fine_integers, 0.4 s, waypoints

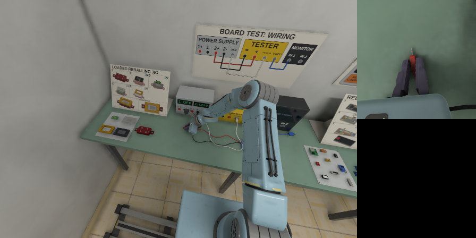R 580 261 15, 2 67 -74, 100 -3 0, 12. Base. Camera 16 200 748, 64 13 -76, 20 -98 0
58021,26085,1536,-18182,-17719,-7023,1230,0,0,0

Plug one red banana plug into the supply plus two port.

57852,26074,1255,-18152,-17667,-7191,1231,-1,10,0
